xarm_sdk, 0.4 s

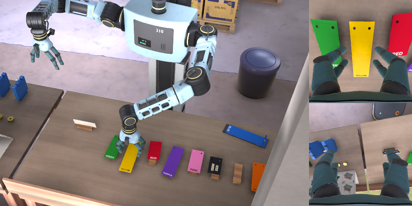R 388 -414 265, 0 0 -100, 0 100 0, 112, tips 19 -66 131, 19 66 131, -19 66 131, -19 -66 131. L 540 73 40, 0 0 -100, -14 99 0, 64, tips 19 40 131, 19 -40 131, -19 -40 131, -19 40 131. Base. Camera 1420 551 1352, -64 -27 -72, -39 92 0
right.set_servo_cartesian([388.3, -414.4, 264.9, 179.9, -0.1, -180.0])
right.set_gripper_position(850)
right.move_thumb(18.6, -65.8, 131.2)
right.move_index(18.6, 65.7, 131.2)
right.move_middle(-18.6, 65.7, 131.2)
right.move_ring(-18.6, -65.7, 131.2)
left.set_servo_cartesian([539.9, 72.5, 40.0, 179.8, -0.2, -172.0])
left.set_gripper_position(487)
left.move_thumb(18.6, 40.2, 131.1)
left.move_index(18.6, -40.1, 131.0)
left.move_middle(-18.6, -40.0, 131.1)
left.move_ring(-18.6, 39.9, 131.2)
base.move(0.0, 0.0, 0.0)

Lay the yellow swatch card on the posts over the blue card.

right.set_servo_cartesian([388.4, -414.4, 264.8, 179.9, 0.0, -180.0])
left.set_servo_cartesian([541.1, 72.9, 37.6, 179.9, -0.1, -171.8])
left.move_thumb(18.6, 40.4, 131.1)
left.move_middle(-18.6, -39.6, 131.1)
base.move(0.0, 0.2, 0.0)
